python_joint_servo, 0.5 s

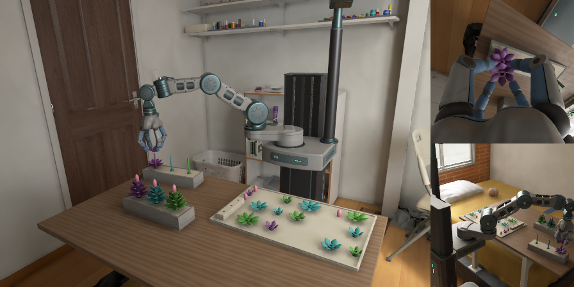R joints 65 -19 48 54 1 79 -119, 479 -516 162, -1 0 -100, 31 95 0, 51, tips 0 -35 158, 35 0 157, 0 35 157, -37 0 157. Torso joints 586. Base. Camera 1450 539 601, -78 -55 -30, -57 82 -4
arm.servo_j([1.133, -0.328, 0.837, 0.936, 0.020, 1.374, -2.077])
arm.gripper.move(0.051)
arm.move_thumb(0.000, -0.035, 0.158)
arm.move_index(0.035, 0.000, 0.157)
arm.move_middle(0.000, 0.035, 0.157)
arm.move_ring(-0.037, 0.000, 0.157)
torso.move(0.586)
base.move(0.000, 0.000, 0.000)

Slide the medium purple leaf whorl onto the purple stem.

arm.servo_j([1.140, -0.335, 0.845, 0.965, 0.017, 1.338, -2.074])
arm.gripper.move(0.048)
arm.move_thumb(0.000, -0.033, 0.157)
arm.move_index(0.034, 0.000, 0.157)
arm.move_middle(0.001, 0.034, 0.157)
arm.move_ring(-0.035, 0.000, 0.157)
